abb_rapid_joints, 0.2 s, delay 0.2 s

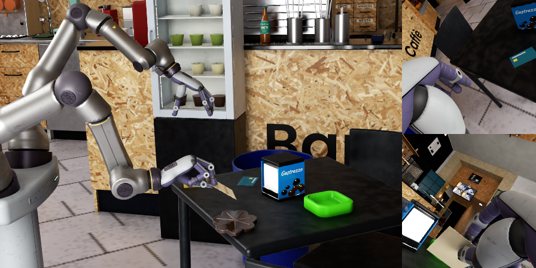R joints 4 55 114 -20 -76 -15, 682 -179 845, 78 23 -58, 56 16 81, 0, tips 17 46 136, 23 59 137, 5 58 137, -11 28 71. L joints 1 23 110 -62 17 47, 582 304 942, 0 0 -100, -100 0 0, 106, tips 17 12 136, 28 -115 137, 5 -116 138, -18 -116 134. Camera 844 -1877 1434, -10 96 -25, 99 10 -4
T_ROB_R: MoveAbsJ [3.6,54.9,114.2,-20.2,-75.6,-15.2], vmax, fine, tool0;
T_ROB_R: g_MoveTo 0.0;
T_ROB_R: Set_thumb [17.0,46.0,136.3];
T_ROB_R: Set_index [23.1,58.8,137.1];
T_ROB_R: Set_middle [5.5,57.7,137.2];
T_ROB_R: Set_ring [-11.0,28.2,71.0];
T_ROB_L: MoveAbsJ [1.5,22.6,110.2,-61.9,16.9,47.3], vmax, fine, tool0;
T_ROB_L: g_MoveTo 105.6;
T_ROB_L: Set_thumb [16.5,12.1,135.8];
T_ROB_L: Set_index [28.4,-114.9,137.3];
T_ROB_L: Set_middle [5.5,-115.6,137.8];
T_ROB_L: Set_ring [-17.6,-116.1,133.8];

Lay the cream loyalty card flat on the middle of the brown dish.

T_ROB_R: MoveAbsJ [17.9,56.4,99.2,-51.6,-65.5,1.9], vmax, fine, tool0;
T_ROB_R: Set_thumb [17.9,56.8,132.5];
T_ROB_R: Set_index [22.6,53.3,135.0];
T_ROB_R: Set_middle [5.5,53.3,135.1];
T_ROB_R: Set_ring [-10.9,28.0,71.2];
T_ROB_L: MoveAbsJ [1.5,22.6,110.2,-61.9,17.0,47.3], vmax, fine, tool0;
